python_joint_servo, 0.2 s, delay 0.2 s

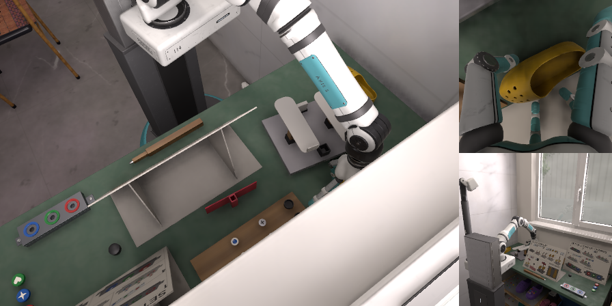R joints -3 58 67 -3 43 12, 785 27 39, 20 -3 -98, 97 -11 21, 97, tips 0 -56 146, 111 -36 131, 33 46 147, -33 46 147, -112 -36 131. Torso joints 684. Camera 800 -388 867, -36 28 -89, 68 73 -5
arm.servo_j([-0.051, 1.005, 1.178, -0.060, 0.753, 0.207])
arm.gripper.move(0.097)
arm.move_thumb(0.000, -0.056, 0.146)
arm.move_index(0.111, -0.036, 0.131)
arm.move_middle(0.033, 0.046, 0.147)
arm.move_ring(-0.033, 0.046, 0.147)
arm.move_little(-0.112, -0.036, 0.131)
torso.move(0.684)

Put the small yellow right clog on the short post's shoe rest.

arm.servo_j([-0.051, 1.005, 1.179, -0.060, 0.752, 0.208])
arm.gripper.move(0.081)
arm.move_thumb(0.000, -0.048, 0.146)
arm.move_index(0.113, -0.036, 0.129)
arm.move_middle(0.028, 0.039, 0.147)
arm.move_ring(-0.028, 0.039, 0.147)
arm.move_little(-0.114, -0.037, 0.128)
